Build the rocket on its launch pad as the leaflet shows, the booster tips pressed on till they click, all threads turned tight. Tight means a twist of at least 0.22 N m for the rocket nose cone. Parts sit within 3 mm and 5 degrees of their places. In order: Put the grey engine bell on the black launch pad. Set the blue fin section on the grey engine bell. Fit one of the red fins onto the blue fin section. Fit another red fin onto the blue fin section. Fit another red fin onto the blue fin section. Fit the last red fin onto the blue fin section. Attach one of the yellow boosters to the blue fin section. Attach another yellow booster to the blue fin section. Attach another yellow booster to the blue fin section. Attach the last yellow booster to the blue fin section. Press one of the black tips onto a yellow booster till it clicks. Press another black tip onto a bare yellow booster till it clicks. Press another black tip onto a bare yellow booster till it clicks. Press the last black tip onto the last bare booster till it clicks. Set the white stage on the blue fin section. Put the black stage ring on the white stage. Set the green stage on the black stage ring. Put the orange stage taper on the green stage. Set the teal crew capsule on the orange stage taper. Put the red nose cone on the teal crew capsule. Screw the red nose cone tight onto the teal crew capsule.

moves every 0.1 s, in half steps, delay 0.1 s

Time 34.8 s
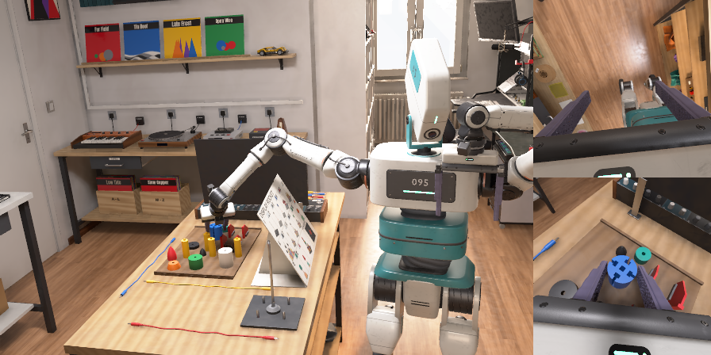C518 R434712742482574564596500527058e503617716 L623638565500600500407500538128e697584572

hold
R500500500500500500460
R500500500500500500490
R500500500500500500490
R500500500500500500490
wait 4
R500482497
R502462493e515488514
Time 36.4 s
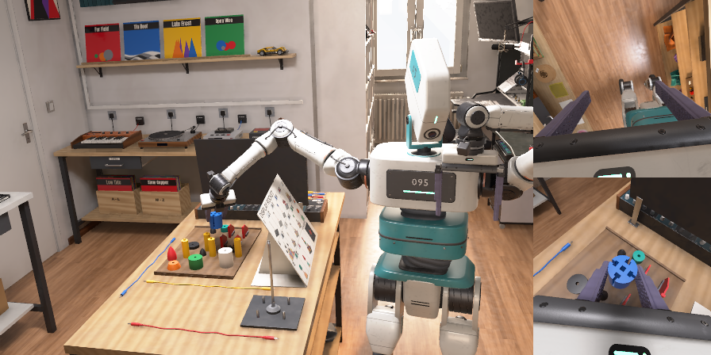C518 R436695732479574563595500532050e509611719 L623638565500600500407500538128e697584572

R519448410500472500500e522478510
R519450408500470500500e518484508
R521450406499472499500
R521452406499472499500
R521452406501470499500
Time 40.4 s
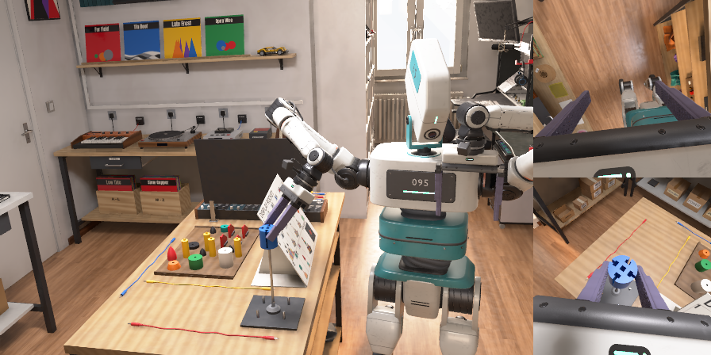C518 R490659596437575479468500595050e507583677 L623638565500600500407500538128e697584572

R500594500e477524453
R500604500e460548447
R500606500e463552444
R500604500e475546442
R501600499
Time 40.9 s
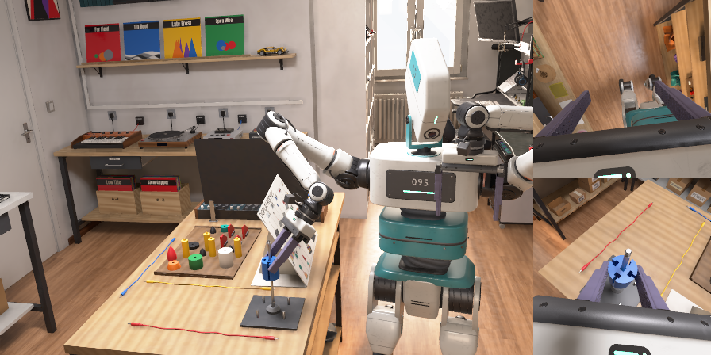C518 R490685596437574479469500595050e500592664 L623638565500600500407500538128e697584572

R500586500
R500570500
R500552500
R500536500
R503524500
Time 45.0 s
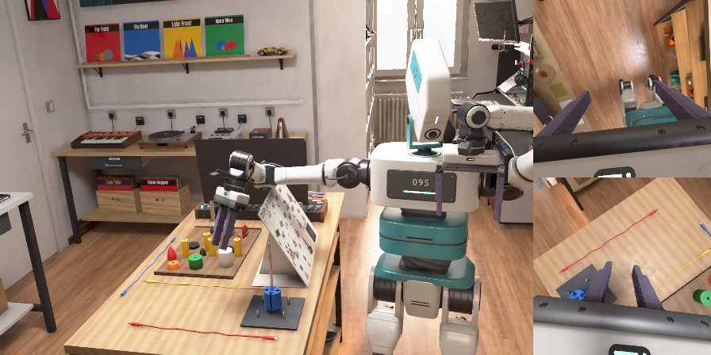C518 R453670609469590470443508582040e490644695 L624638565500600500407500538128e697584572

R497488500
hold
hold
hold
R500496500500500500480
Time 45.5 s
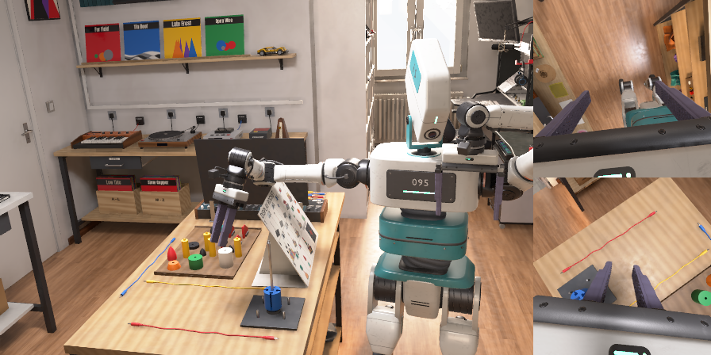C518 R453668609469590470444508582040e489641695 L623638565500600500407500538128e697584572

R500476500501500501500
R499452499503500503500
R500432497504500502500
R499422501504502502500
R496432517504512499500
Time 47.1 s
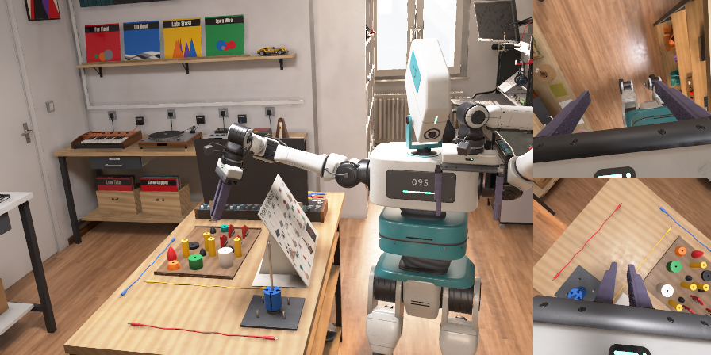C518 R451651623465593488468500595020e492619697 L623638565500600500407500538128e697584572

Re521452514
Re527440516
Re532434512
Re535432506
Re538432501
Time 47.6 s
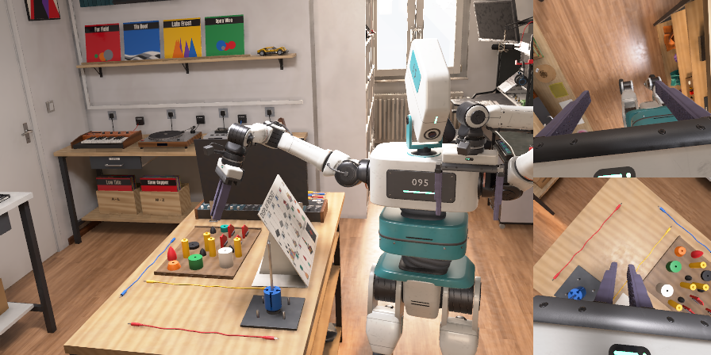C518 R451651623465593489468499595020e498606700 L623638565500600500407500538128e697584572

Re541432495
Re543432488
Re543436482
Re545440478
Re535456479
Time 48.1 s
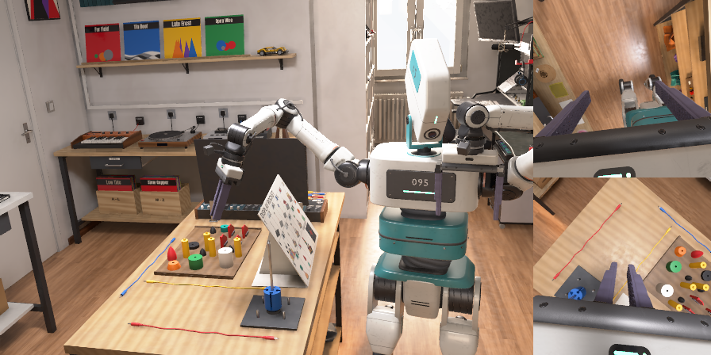C518 R451651623465593489468499595020e509588697 L623638565500600500407500538128e697584572

hold
hold
R498508515500508497500e495508510
R498514534500518494500e490518519
R497520548502526493500e484528527
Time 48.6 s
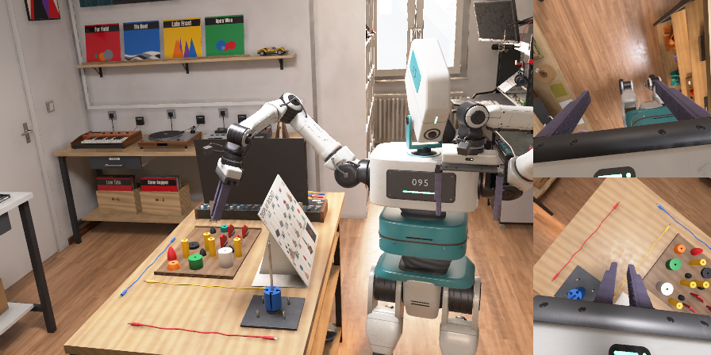C518 R451652625465593490472500596020e513583695 L623638565500600500407500538128e697584572

R496524558502532493500e490524525
R495526561500536492500e500510518
R497526562500536492500e506502513
R497526562500536492500
R498526564500536492500
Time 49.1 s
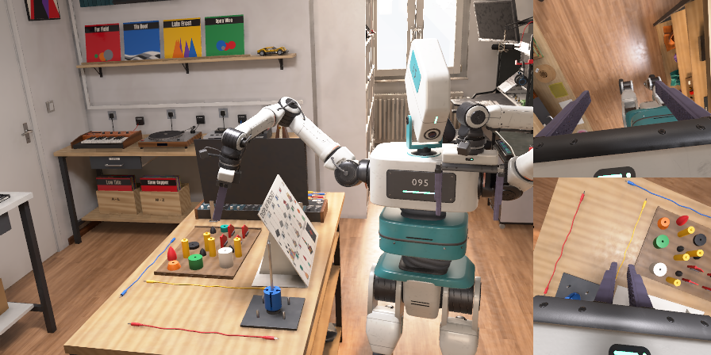C518 R450659641471596500503501600020e512587702 L623638565500600500407500538128e697584572

R497526562500536492500
R498526561500536492500
R498526561499534490500
R498526561498534491500
R497528559496536493500
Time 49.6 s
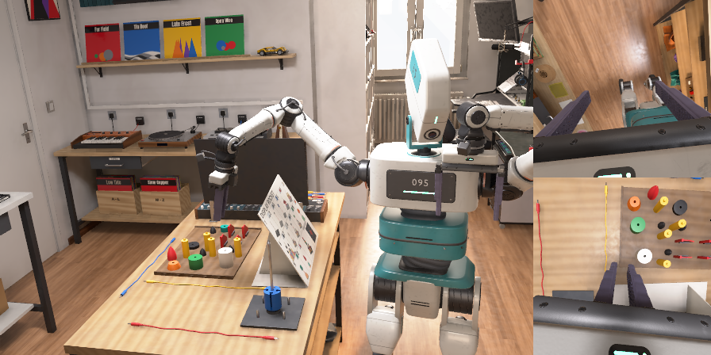C518 R449666658481598507536500593020e514588705 L623638565500600500407500538128e697584572

R497526559496536493500
R498526558496536493500
R498526558496536493500
R498526558496534493500
R497526559496534493500
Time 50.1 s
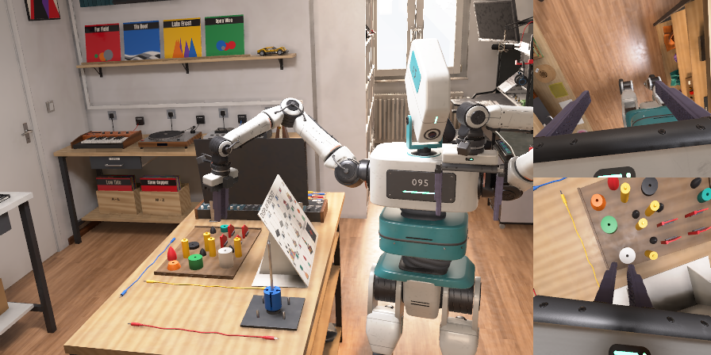C518 R449674674491599507566501575020e516590710 L623638565500600500407500538128e697584572

R496526558495536494500
R497526556493536495500
R497526556493534495500
R497524556495534497500
R497526556495536497500
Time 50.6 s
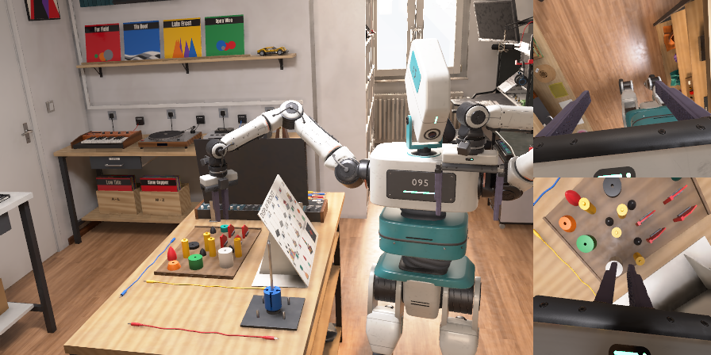C518 R448681690498600503587500550020e517592714 L623638565500600500407500538128e697584572

R496526558493536495500
R496526558492534497500
R494526556493534498500
R494524556493536498500
R494524556493536498500
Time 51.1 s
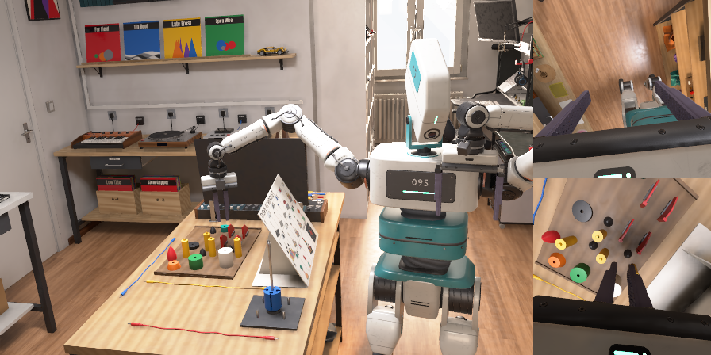C518 R447688706501600496598500518020e517597718 L623638566500600500407500538128e697584572

R494526556492534500500
R493528555493534501500
R493532555493534501500
R493538549493532501500
R496546531496522501500
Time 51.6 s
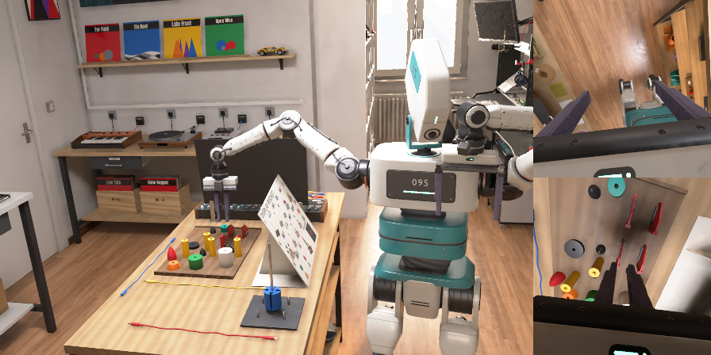C518 R445696721498599487599500485020e517603722 L623638565500600500407500538128e697584572

R498548513
R498530504501502501500
hold
hold
hold
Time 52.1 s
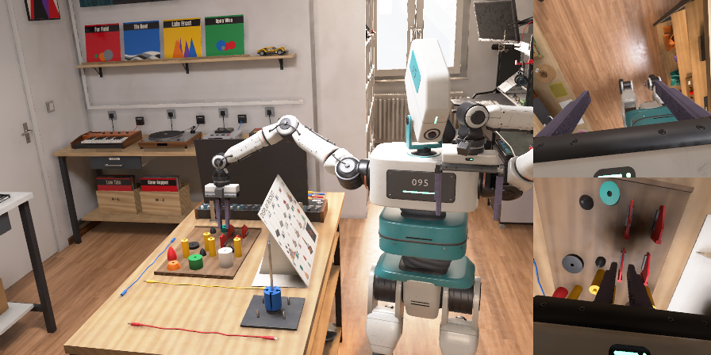C518 R444704724497599486597500478020e515607724 L623638565500600500407500538128e697584572

R499520496
R499538493
R499546493
R499542496500498500500
R499534496
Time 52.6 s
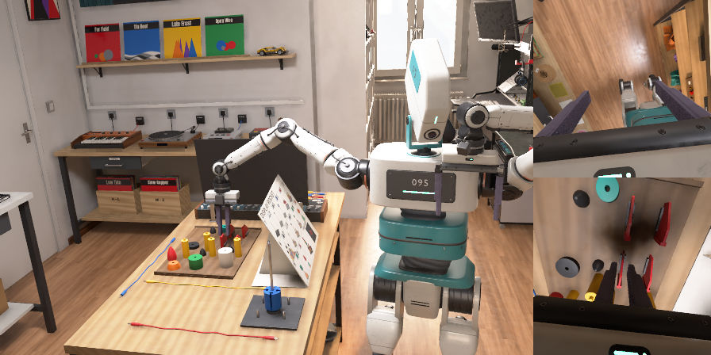C518 R444712723497599486598500478020e513610724 L623638565500600500407500538128e697584572

R499524496
R499512499
hold
R500500500
R500500500500500500480
hold
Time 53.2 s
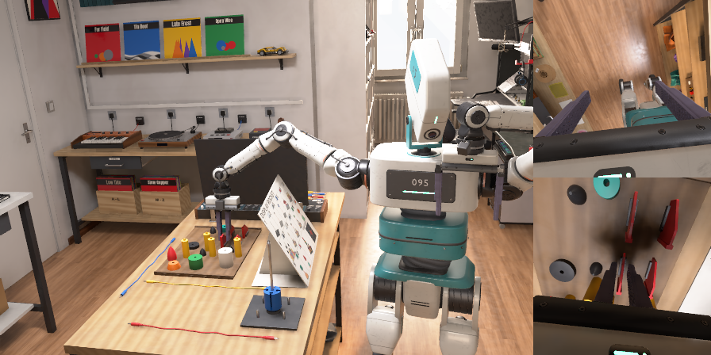C518 R444716722497599486598500479020e511613723 L623638565500600500407500538128e697584572

hold
hold
hold
hold
R500482500
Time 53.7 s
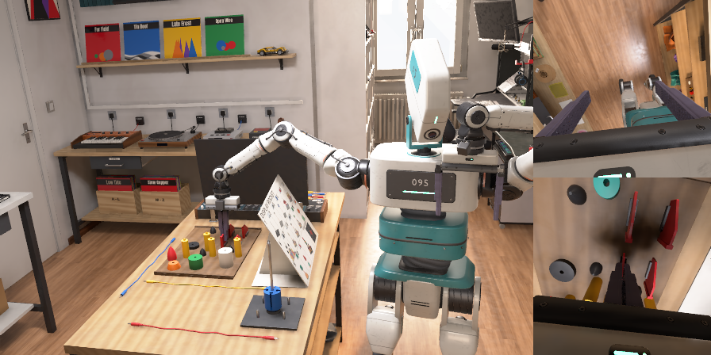C518 R444716722497599486598500479003e511613723 L623638565500600500407500538128e697584572

R500462500
R501440501
R504426496500496500500e522468504
R511426471500488500500
R520436442499478499500
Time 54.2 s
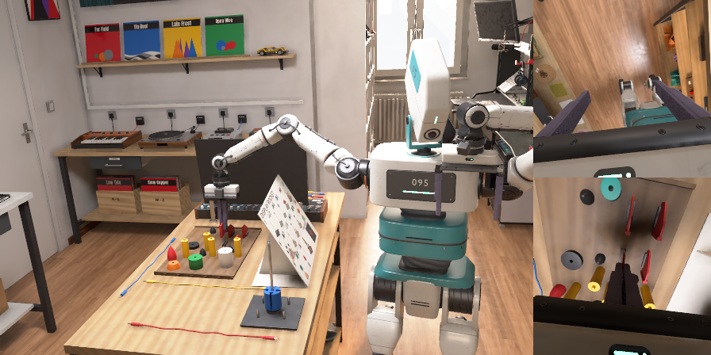C518 R445702721497599487598501481003e515607723 L623638565500600500407500538128e697584572

R526450418499470499500
R526460407499464499500
R528466402499462499500
R529466401499464499500
R529466401497464500500e503484489
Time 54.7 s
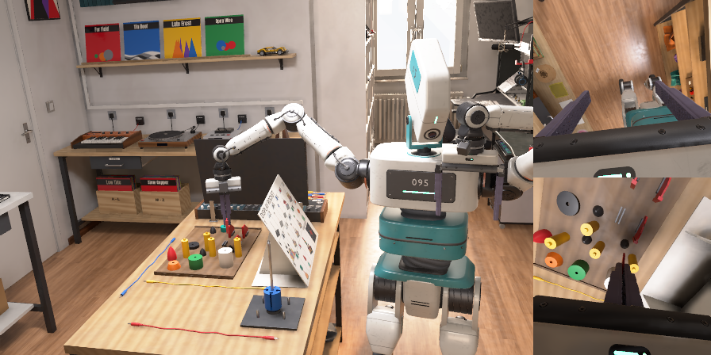C518 R452689697502599487599500512003e519596720 L623638565500600500407500538128e697584572

R528466402497464500500e499490490
R528470402499464499500e491492484
R529474401499464499500e484494479
R529480401499462499500e480498478
R528486400500462500500e474502475
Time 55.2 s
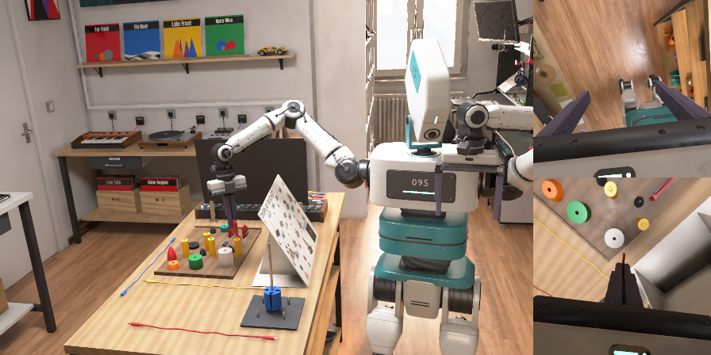C518 R460681670506599488589500545003e518592715 L623638565500600500407500538128e697584572

R528492400497464500500
R528498400497464500500
R531504400499464499500
R528508400500464500500
R528512400497464500500
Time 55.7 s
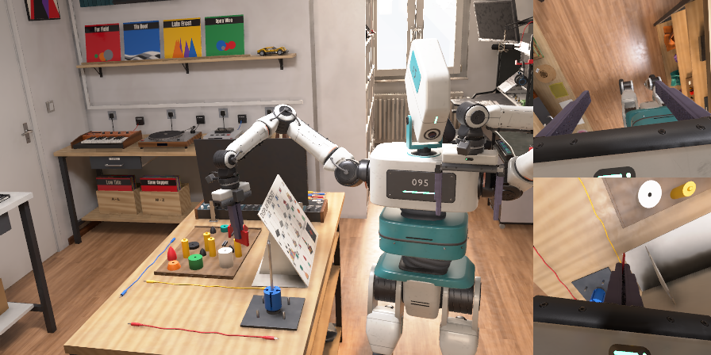C518 R468680643510599492568499573003e509594706 L623638566500600500407500538128e697584572

R528516400497464500500
R528518400497464500500
R527518398497464500500
R525518399499464501500
R526522404499466501500
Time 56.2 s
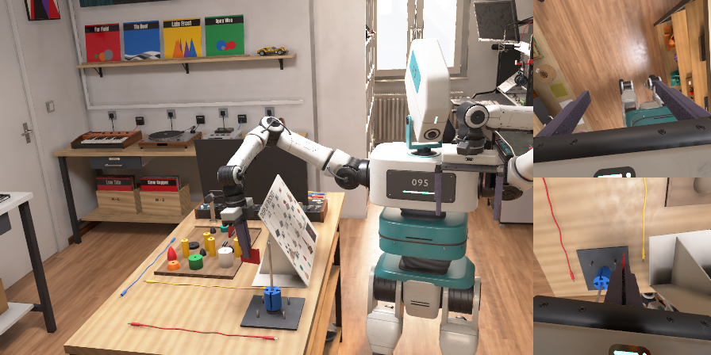C518 R475685615513599496539499592003e497601688 L623638565500600500407500538128e697584573

R523530420497472500500
R514536441496480498500
R507534469497490500500
R502524490
R499512499
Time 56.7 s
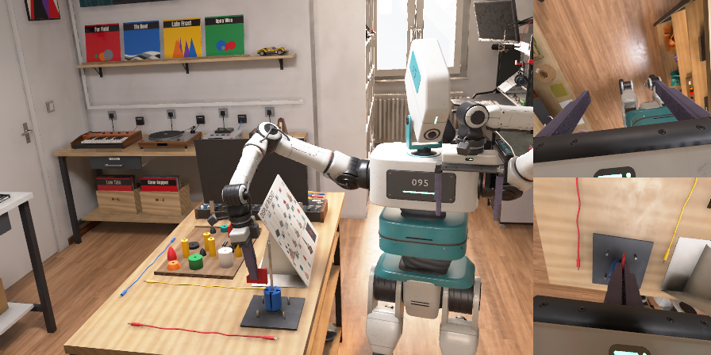C518 R480693600514599498520499598003e494601668 L623638565500600500407500538128e697584572

hold
hold
hold
R500502500
R499506499
R499512499500498500500
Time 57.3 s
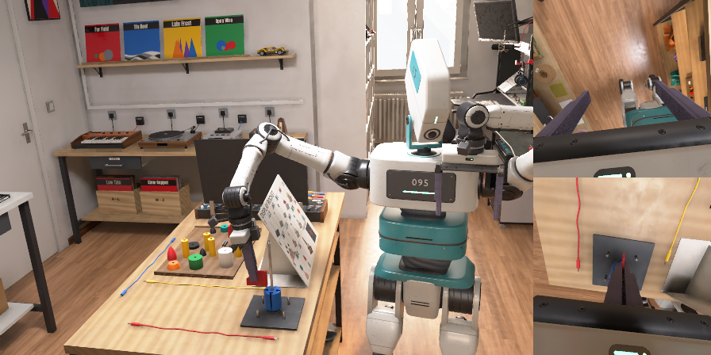C518 R480694600514599497521500598003e494602668 L623638565500600500407500538128e697584572

R500514500
R500518500
R500518500
R500510500
hold
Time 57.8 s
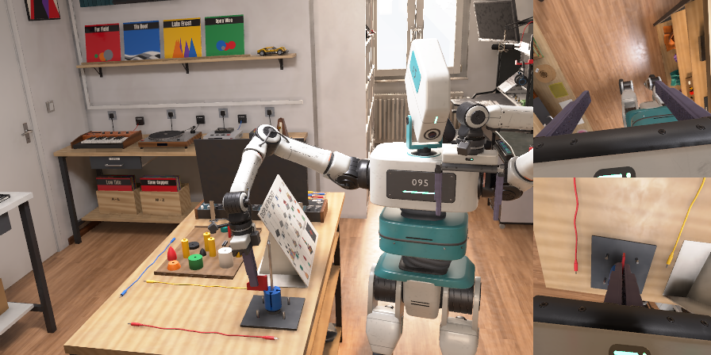C518 R479699599514599498520500598003e493603667 L623638565500600500407500538128e697584572

hold
hold
R500518500
R500538500
R500548500
R500546500
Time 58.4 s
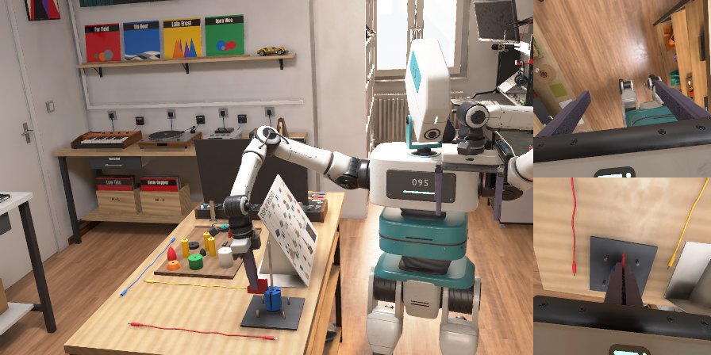C518 R480703600514599498520499598003e492604666 L623638565500600500407500538128e697584572

R500534500
R500522500
hold
R500502500
hold
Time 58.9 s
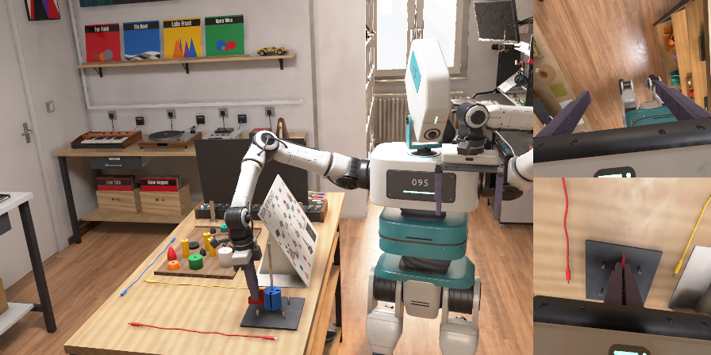C518 R480711600514599497520500598003e491607663 L623638565500600500407500538128e697584572

hold
R499502501500502500515
hold
hold
hold
hold
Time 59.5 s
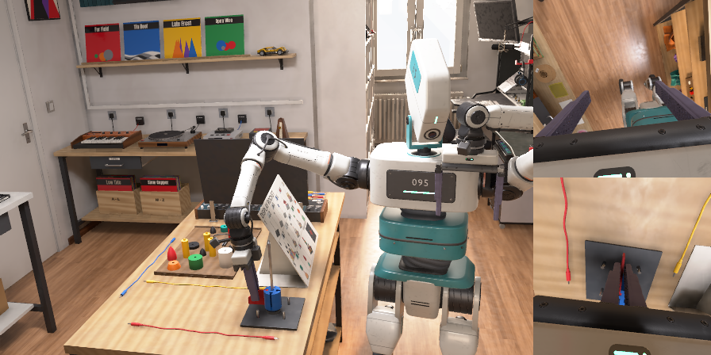C518 R479711600514599497521500598018e491607664 L623638565500600500407500538128e697584572

hold
R499486499
R494462500
R489446515500504500500
R479442540500514500500
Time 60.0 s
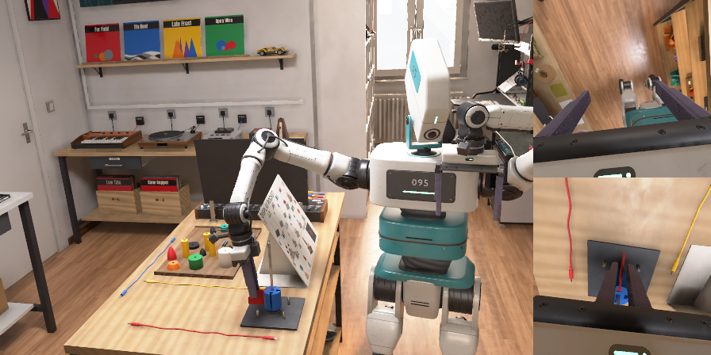C518 R478705600514599497521500598018e492606665 L623638565500600500407500538128e697584572

R472456565500524500500
R469478585500530500500
R468494593501534499500
R469500595501536499500
R469500598503536500500
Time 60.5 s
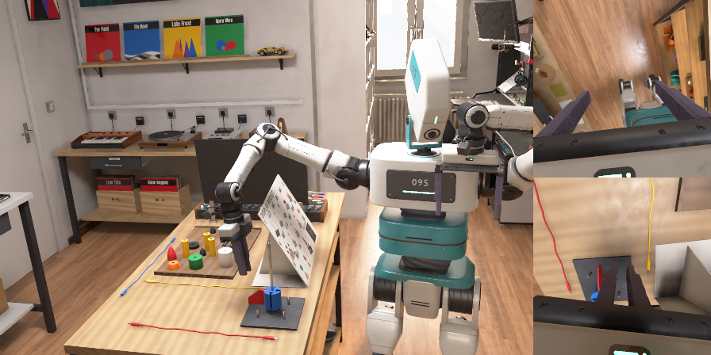C518 R471698620513599493546501589018e494606686 L623638566500600500407500538128e697584572

R469500598503536500500
R466498597503536500500
R466498597503536500500
R466498597503536500500
R466498597503534500500
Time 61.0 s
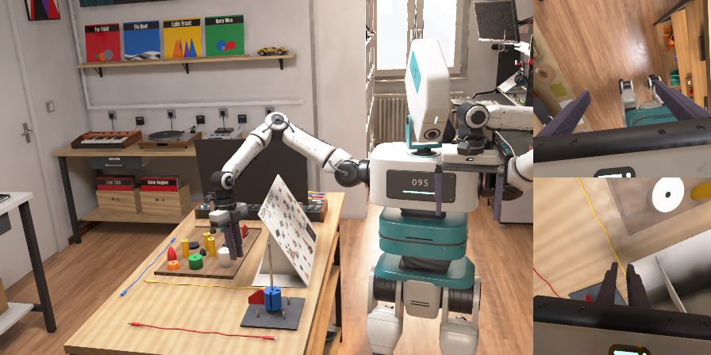C518 R462697646510599489573500568018e502600702 L623638565500600500407500538128e697584572

R466496597501534501500
R465496596500536500500
R468498596501536499500
R472500595503536500500
R478498595501536501500
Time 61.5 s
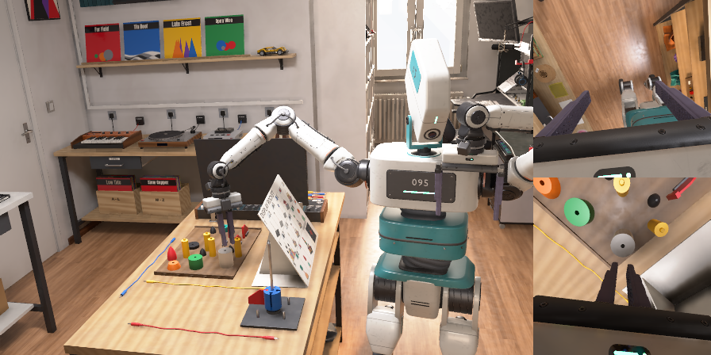C518 R453697673506599487592500540018e510596710 L623638566500600500407500538128e697584572

R486496596500534500500
R494498595500534500500
R501500594503536500500
R511500593503536500500e530494524
R521498592500536500500
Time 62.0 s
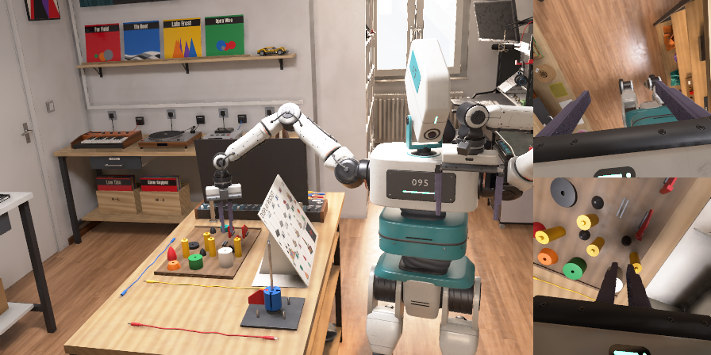C518 R451696699501599486600500507018e516595715 L623638565500600500407500538128e697584572

R529504589500534500500
R534512585501532499500
R529524562501526499500
R517538533501514499500
R507536510501506499500
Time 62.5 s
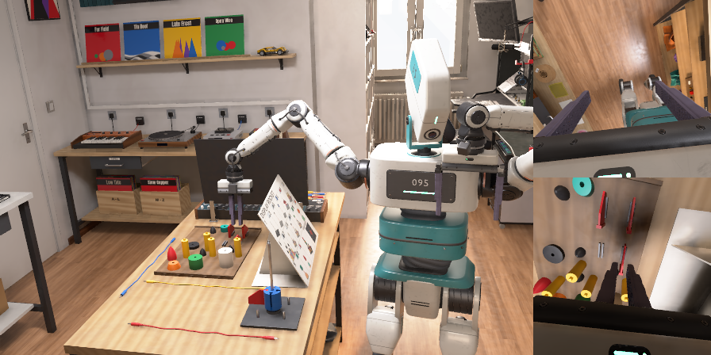C518 R459700720497599486598500478018e524594722 L623638566500600500407500538128e697584572

R501518501
hold
hold
hold
R497520497
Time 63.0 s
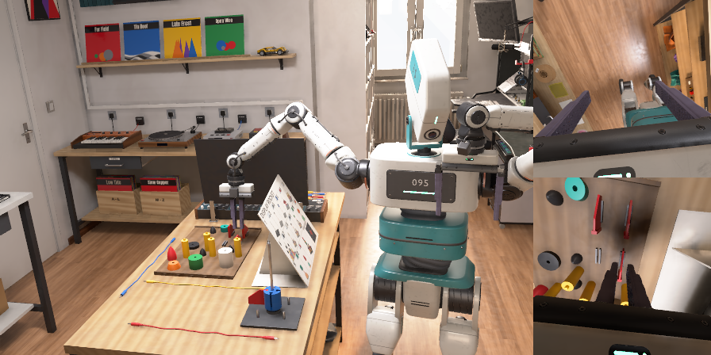C518 R459703720497599486597500477018e523595722 L623638565500600500407500538128e697584572

R497540494500498500500
R497548494
R497544494e487524506
R499536496
R499526496
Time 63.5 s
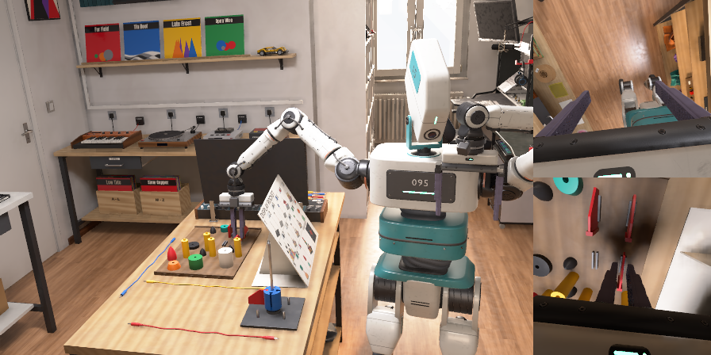C518 R459714719497599486598499478018e520600723 L623638565500600500407500538128e697584572

hold
hold
R500500500
R500500500501500501482
hold
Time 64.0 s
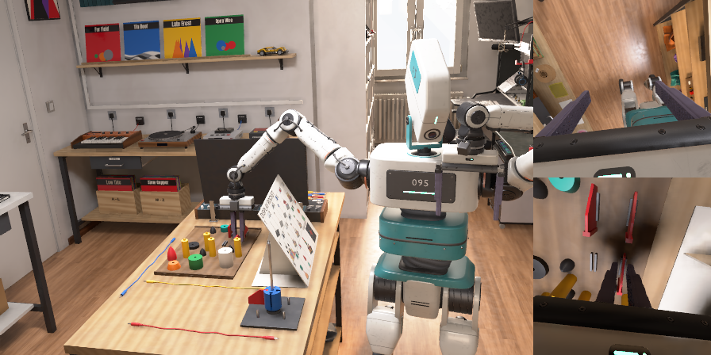C518 R458716719497599486598500478018e518602723 L623638565500600500407500538128e697584572

hold
hold
hold
hold
R500484500
R499464501
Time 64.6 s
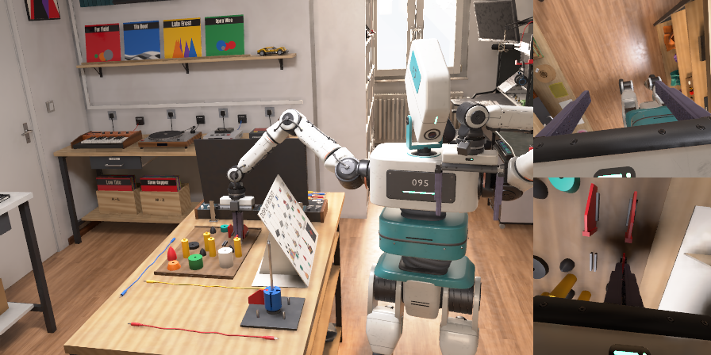C518 R459716719497599487598500478003e519601723 L623638565500600500407500538128e697584572

R500440503500498500500
R498422504499496499500
R486416502499486499500
R472418496500476500500
R464430490500470500500
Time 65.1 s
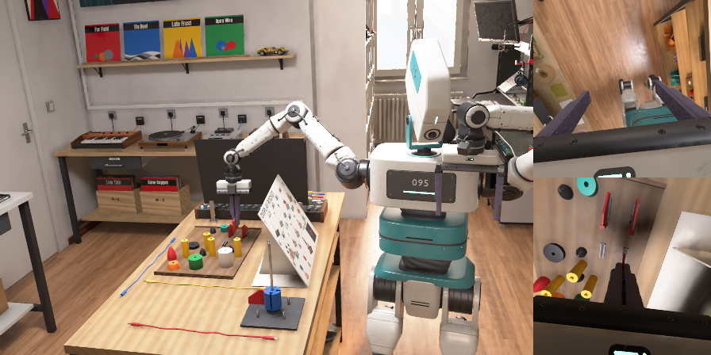C518 R456697719498599487599500485003e523595722 L624638565500600500407500538128e697584572

R463440485500466500500e482512498
R464450478499462499500e478516496
R470456473499462501500
R478464466500464500500
R485468460500464500500
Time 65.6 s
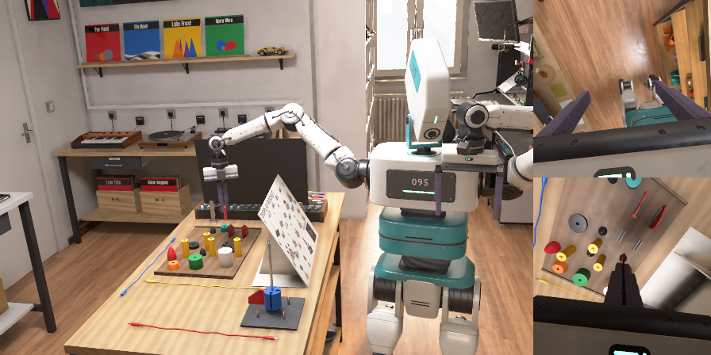C518 R447682714502599486598500519003e519596720 L623638566500600500407500538128e697584572

R491476451500464500500
R497482446499464501500
R506488438499462501500
R512492433500462500500
R514496429499464499500
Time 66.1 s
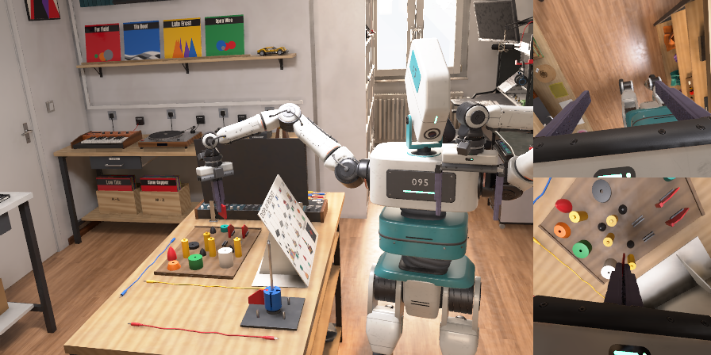C518 R447676699507599488585500552003e515595715 L623638566500600500407500538128e697584572

R517500426499464499500
R518502424500464500500
R520500426500464500500
R518500424497464500500
R517500426497464500500
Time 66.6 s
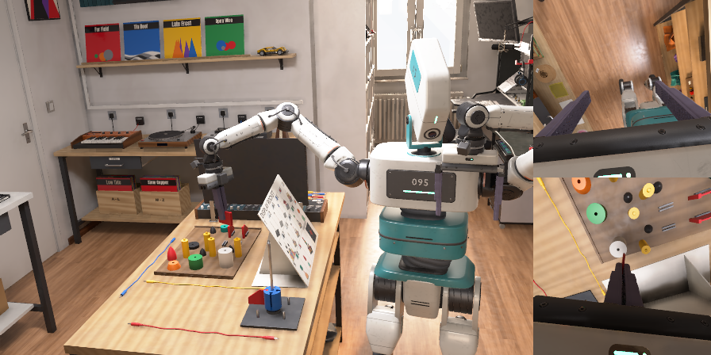C518 R451676678511599492562500578003e513593711 L623638565500600500407500538128e697584572

R517500426500464500500
R517500426500464500500
R517500426499464499500
R516500431497466500500
R511500458499478501500
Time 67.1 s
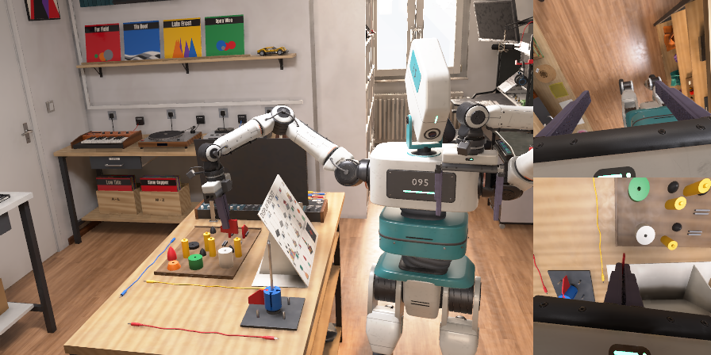C518 R456676658513599496532499595003e507595705 L623638565500600500407500538128e697584572

hold
hold
hold
hold
hold
R507500469500484500500
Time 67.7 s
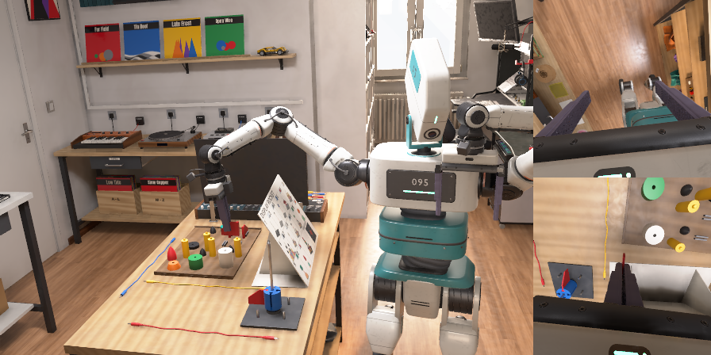C518 R457676655513599496526500597003e506595703 L623638565500600500407500538128e697584572

R513500437500468500500
R517502426501464499500
R518502424500464500500
R517500426497464500500
R517500426499464499500
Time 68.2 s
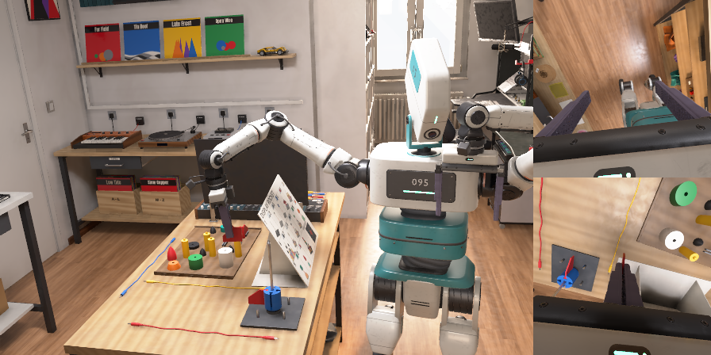C518 R460676640514599501500499600003e500598695 L623638565500600500407500538128e697584572

R517500426499464499500
R515500424499462501500
R514498426499462501500
R517498426497464500500
R515500424497464500500
